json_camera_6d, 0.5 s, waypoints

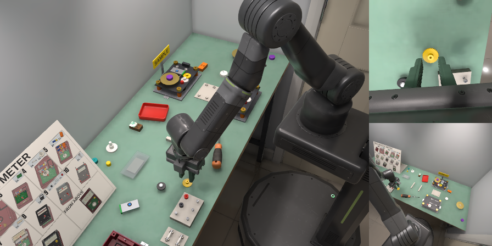R 7 172 1074, 5 68 73, 87 34 -37, 26. Base. Camera 947, -5 -68 -73
{"arm": {"position": [0.007, 0.172, 1.074], "rotation": [0.497, -0.654, 0.571, 0.867, 0.335, -0.370], "gripper": 0.026}, "base": [0.000, 0.000, 0.000]}

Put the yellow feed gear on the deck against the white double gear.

{"arm": {"position": [0.009, 0.188, 1.093], "rotation": [0.496, -0.654, 0.570, 0.867, 0.335, -0.370], "gripper": 0.026}, "base": [0.000, 0.000, 0.000]}
